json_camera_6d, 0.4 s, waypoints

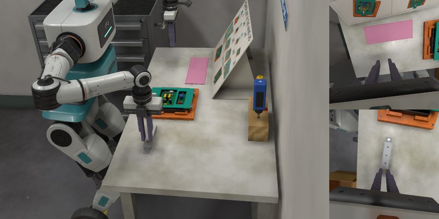R -64 101 1532, 7 82 57, 98 4 -17, 15. L 40 -317 1979, 7 82 57, -16 57 -80, 30. Base. Camera 1000, -7 -82 -57
{"right": {"position": [-0.064, 0.101, 1.532], "rotation": [0.164, -0.577, 0.800, 0.984, 0.040, -0.173], "gripper": 0.015}, "left": {"position": [0.040, -0.317, 1.979], "rotation": [0.985, 0.033, -0.169, -0.157, 0.575, -0.803], "gripper": 0.030}, "base": [0.000, 0.000, 0.000]}

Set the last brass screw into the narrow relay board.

{"right": {"position": [-0.063, 0.107, 1.536], "rotation": [0.163, -0.578, 0.800, 0.984, 0.039, -0.173], "gripper": 0.012}, "left": {"position": [0.040, -0.317, 1.979], "rotation": [0.985, 0.033, -0.169, -0.157, 0.575, -0.803], "gripper": 0.030}, "base": [0.000, 0.000, 0.000]}
